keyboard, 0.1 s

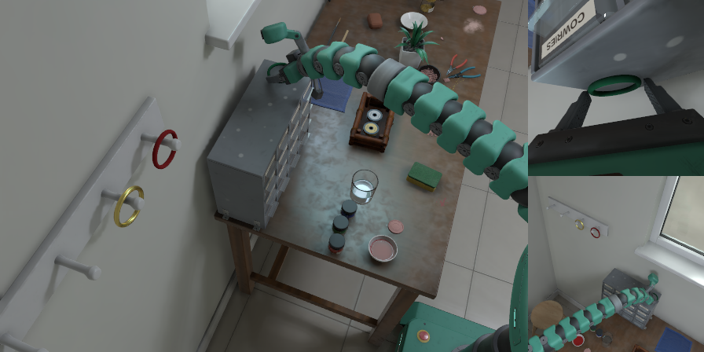R 28 993 1013, -53 67 52, -70 0 -71, 86. Camera 2069, -2 84 54, 100 2 0

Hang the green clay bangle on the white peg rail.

> a1 x3
